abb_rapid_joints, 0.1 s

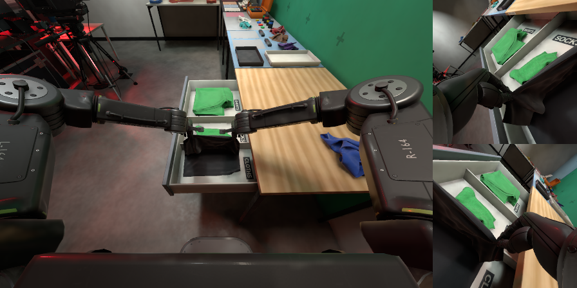R joints 98 25 -125 97 48 -52 95, 574 -82 157, 1 0 -100, 100 3 1, 0, tips 13 35 104, 18 42 105, 3 40 105, -10 38 102, -24 40 92. L joints 100 32 -125 102 48 -53 95, 567 121 170, 0 0 -100, -100 -3 0, 0, tips 16 -38 104, 20 -47 107, 3 -38 105, -11 -38 102, -24 -40 92. Torso joints 634. Base. Head 0 52. Camera 130 0 667, 61 0 -79, 0 -100 0
T_ROB_R: MoveAbsJ [98.0,25.0,-124.9,97.4,48.2,-52.0,94.7], vmax, fine, tool0;
T_ROB_R: g_MoveTo 0.0;
T_ROB_R: Set_thumb [13.3,35.2,104.1];
T_ROB_R: Set_index [18.2,41.9,105.4];
T_ROB_R: Set_middle [3.4,39.8,105.3];
T_ROB_R: Set_ring [-10.3,37.9,102.3];
T_ROB_R: Set_little [-23.5,40.2,91.7];
T_ROB_L: MoveAbsJ [100.3,31.6,-125.4,102.4,47.9,-53.2,94.9], vmax, fine, tool0;
T_ROB_L: g_MoveTo 0.0;
T_ROB_L: Set_thumb [16.0,-38.4,104.0];
T_ROB_L: Set_index [19.6,-46.7,106.8];
T_ROB_L: Set_middle [3.3,-37.6,104.6];
T_ROB_L: Set_ring [-10.6,-37.8,102.3];
T_ROB_L: Set_little [-23.6,-40.1,92.0];
Set_torso [633.8];
Set_base [0.0,0.0,0.0];
Set_head [0.1,51.9];

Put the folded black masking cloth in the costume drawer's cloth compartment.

T_ROB_R: MoveAbsJ [96.6,25.4,-124.9,97.6,43.9,-51.7,97.0], vmax, fine, tool0;
T_ROB_R: Set_thumb [19.2,72.8,79.1];
T_ROB_R: Set_index [14.9,18.7,92.4];
T_ROB_R: Set_middle [4.5,28.0,97.9];
T_ROB_R: Set_ring [-10.0,38.4,102.2];
T_ROB_R: Set_little [-23.1,40.8,91.6];
T_ROB_L: MoveAbsJ [97.5,31.3,-125.4,101.5,42.5,-53.2,97.9], vmax, fine, tool0;
T_ROB_L: Set_thumb [19.0,-74.9,77.9];
T_ROB_L: Set_index [13.7,-16.9,91.4];
T_ROB_L: Set_middle [4.7,-28.7,98.8];
Set_base [0.2,-0.2,0.0];
